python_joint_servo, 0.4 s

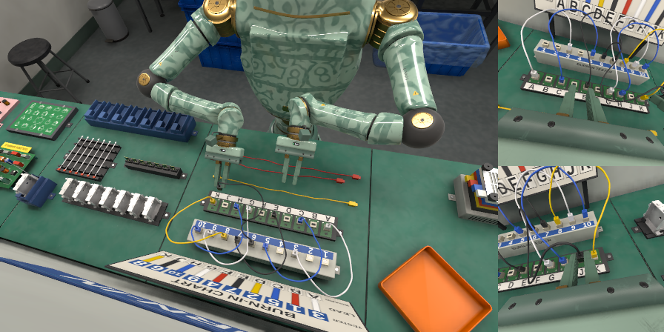R joints 67 45 -92 127 35 -98 120, 498 -158 103, 81 1 -58, 1 -100 0, 13. L joints 86 21 -108 127 60 -124 154, 456 52 137, 82 -1 -57, 0 -100 1, 21. Torso joints 343. Base. Camera 812 87 818, -47 -21 -86, -26 96 -9
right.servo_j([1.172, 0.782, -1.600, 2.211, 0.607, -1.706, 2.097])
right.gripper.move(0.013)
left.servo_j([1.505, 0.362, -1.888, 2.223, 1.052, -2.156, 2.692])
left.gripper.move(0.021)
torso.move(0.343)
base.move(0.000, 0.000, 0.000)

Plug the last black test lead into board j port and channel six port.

right.servo_j([1.157, 0.691, -1.644, 2.024, 0.509, -1.574, 2.080])
right.gripper.move(0.000)
left.servo_j([1.520, 0.415, -1.898, 2.252, 1.029, -2.125, 2.667])
torso.move(0.344)
